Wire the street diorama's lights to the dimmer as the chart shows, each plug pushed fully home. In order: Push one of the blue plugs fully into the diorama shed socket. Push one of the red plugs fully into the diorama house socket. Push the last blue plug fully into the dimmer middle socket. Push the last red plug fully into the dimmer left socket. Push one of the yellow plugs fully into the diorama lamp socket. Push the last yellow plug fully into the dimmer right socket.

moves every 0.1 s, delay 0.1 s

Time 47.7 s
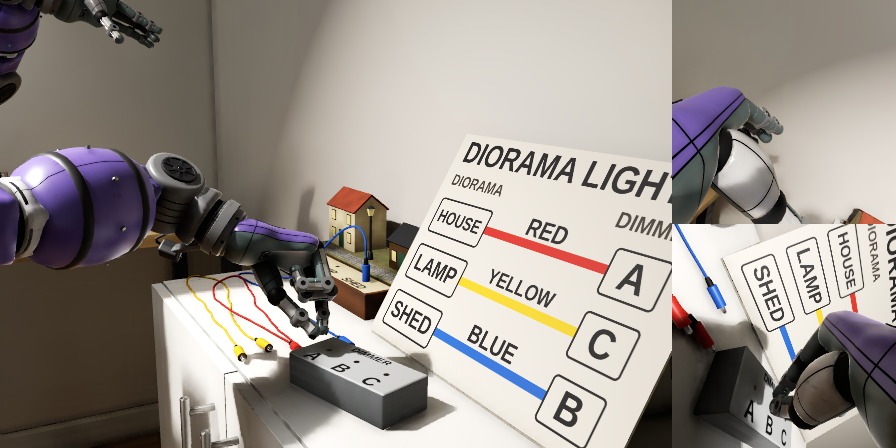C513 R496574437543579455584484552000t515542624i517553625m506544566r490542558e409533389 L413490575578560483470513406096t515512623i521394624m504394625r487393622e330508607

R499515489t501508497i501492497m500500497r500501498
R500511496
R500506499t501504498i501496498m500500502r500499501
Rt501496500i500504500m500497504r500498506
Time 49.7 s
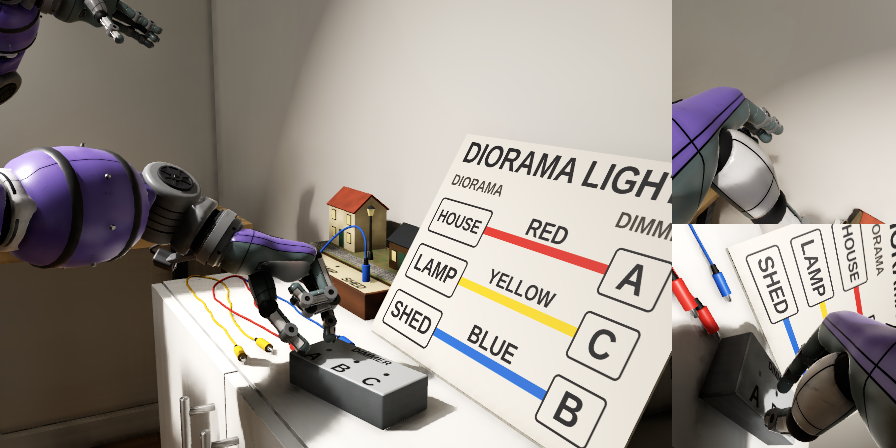C513 R495575437542579456583485553009t515530624i515564626m507544575r490540566e408531388 L413490575578560483470513406096t515512623i521394624m504394625r487393622e330508607

R500501540498500502500
R500510539498500503500
R499516533498500503500
R499512519
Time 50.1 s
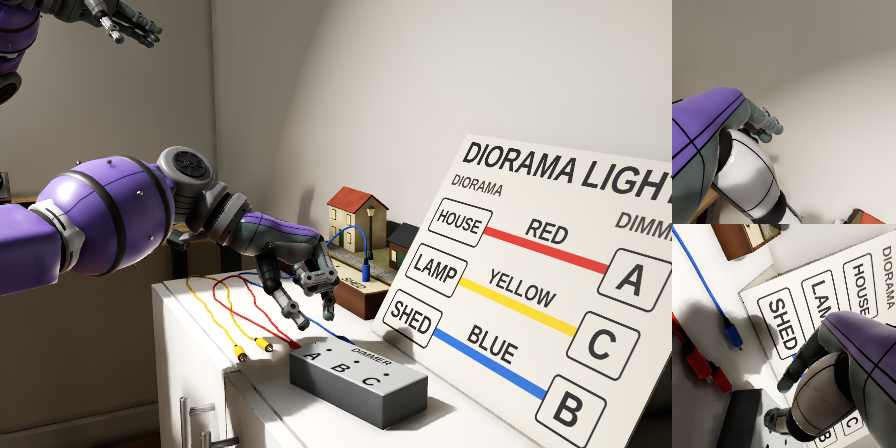C513 R495576453539580454584490553009t515530624i515564626m507544575r490540566e414546401 L414490575578560483470513405096t515512623i521394624m504394625r487393622e330508607

R500504506
hold
hold
hold
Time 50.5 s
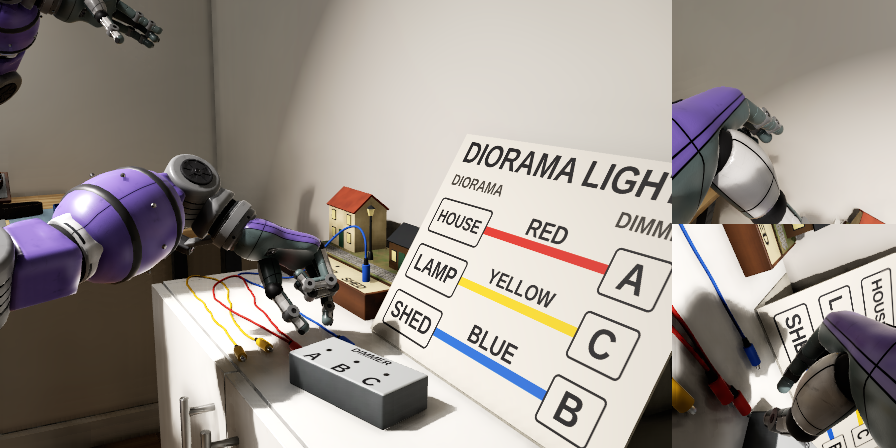C513 R495579458538580453584491553009t515530624i515564626m507544575r490540566e415550405 L414490575578560483470513406096t515512623i521394624m504394625r487393622e330508607

hold
hold
R500501499
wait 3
R500510500500502500500
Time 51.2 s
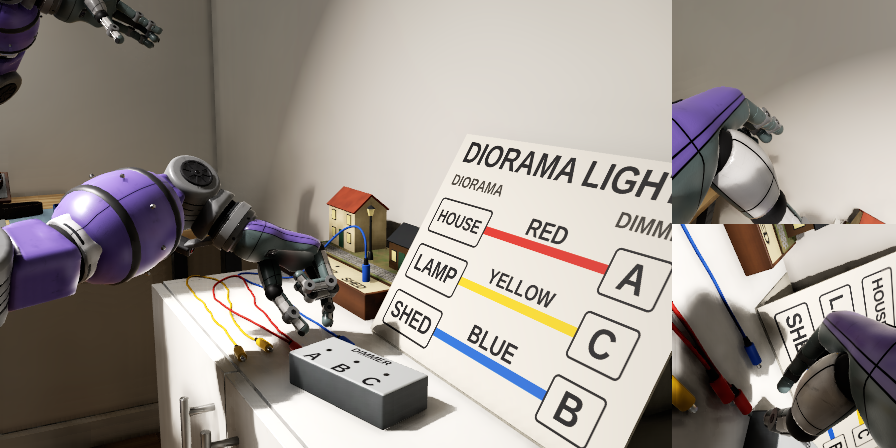C513 R495579458538580453584491553009t515530624i515564626m507544575r490540566e415550405 L414490575578560483470513406096t515512623i521394624m504394625r487393622e330508607

R500520500500504500500
R500522501
R500517500
R499512500
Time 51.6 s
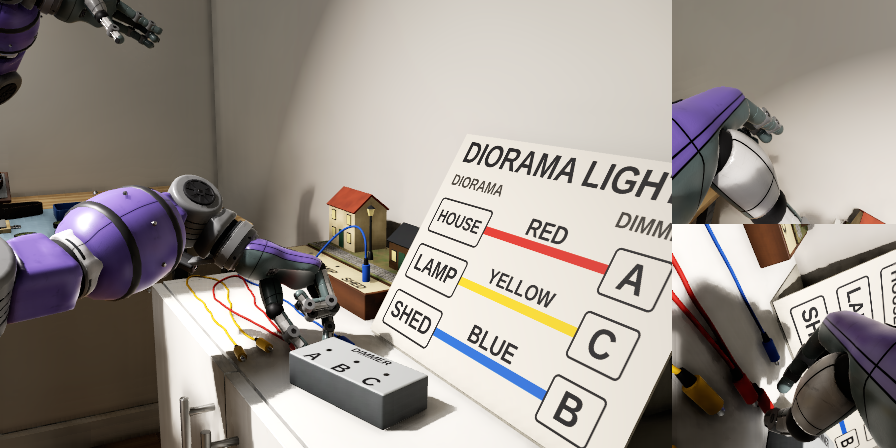C513 R495586458536580452586491550009t515530624i515564626m507544575r490540566e414553407 L414490575578560483470513406096t515512623i521394624m504394625r487393622e330508607

R500509500
R500505500
R500504500
Rt502503500i501497500
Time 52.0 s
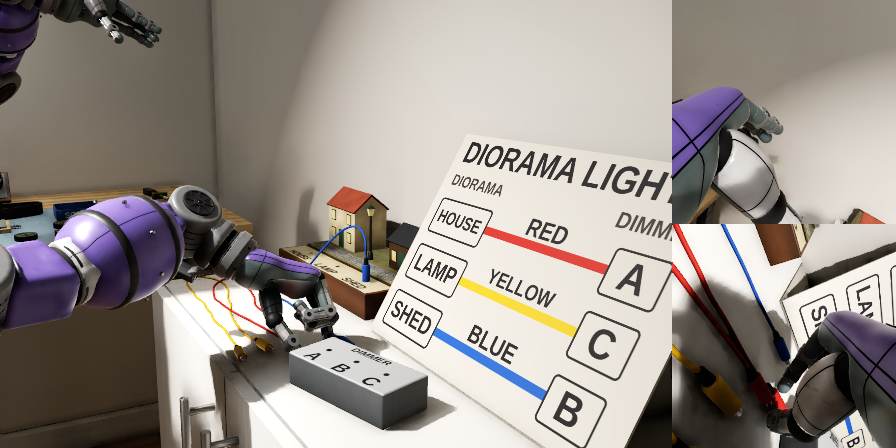C513 R494589458536580452586491550008t513530624i515564626m507544575r490540566e414555407 L413490575578560483470513406096t515512623i521394624m504394625r487393622e330508607

Rt502505500i501494500
hold
Rt502505500i500494500
Rt503505500i500494500
